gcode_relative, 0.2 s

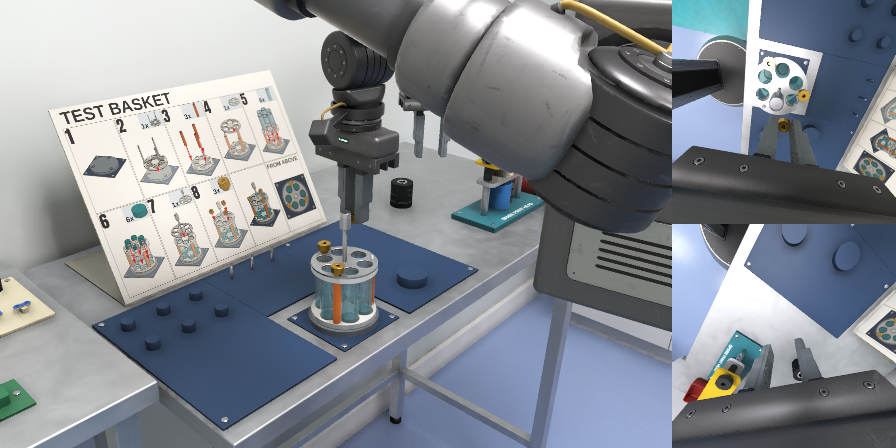R 449 -252 145, 0 0 -100, 76 65 0, 31. L 427 22 133, 0 0 -100, 98 -20 0, 17. Base. Camera -13 726 492, 51 -76 -42, -83 -56 1

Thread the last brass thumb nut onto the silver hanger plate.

T2 G91 G1 X-16.8 Y2.3 Z-16.1 A0.0 B0.0 C6.7 S10.9
